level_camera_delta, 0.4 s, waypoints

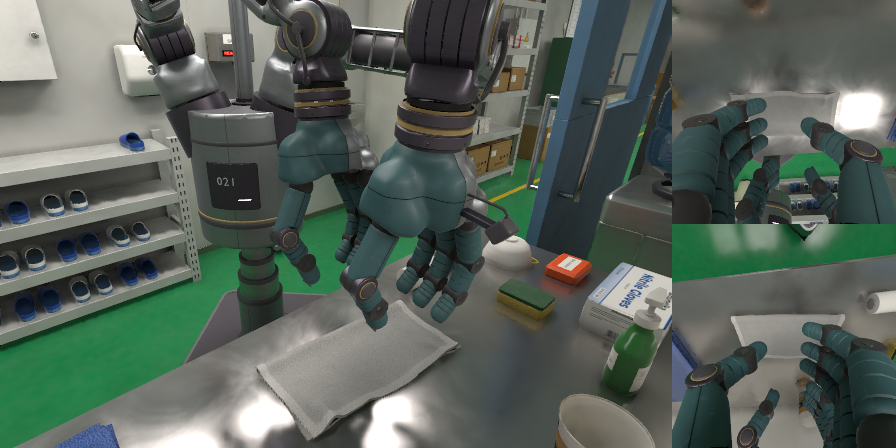R -2 325 559, 7 99 -10, 82 0 57, 58, tips 0 -45 232, 37 42 234, 0 42 234, -37 42 235. L 95 326 450, -5 99 9, -83 1 -56, 58, tips 0 44 232, 37 -42 234, 0 -42 235, -37 -42 235. Camera 493, 0 42 91, 100 -1 0

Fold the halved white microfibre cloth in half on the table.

R508500508502500500500t500500500i500500500m500500500r500500500 L485500500500500501501t500500500i500500500m500500500r500500500
